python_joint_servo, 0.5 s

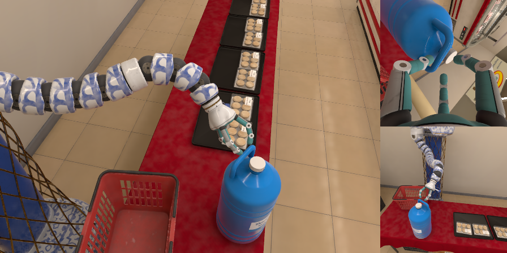R joints -69 21 25 10 -19 -26 56, 946 102 442, 67 -36 -65, 57 -31 76, 46, tips 0 -31 147, 27 16 146, -27 16 146. Torso joints 789. Camera 910 -528 1194, -14 66 -74, 97 22 2
arm.servo_j([-1.196, 0.358, 0.429, 0.166, -0.336, -0.460, 0.977])
arm.gripper.move(0.046)
arm.move_thumb(0.000, -0.031, 0.147)
arm.move_index(0.027, 0.016, 0.146)
arm.move_middle(-0.027, 0.016, 0.146)
torso.move(0.789)

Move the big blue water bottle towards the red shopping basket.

arm.servo_j([-1.158, 0.379, 0.407, 0.131, -0.392, -0.421, 0.996])
arm.move_thumb(0.000, -0.031, 0.146)
arm.move_middle(-0.027, 0.016, 0.147)
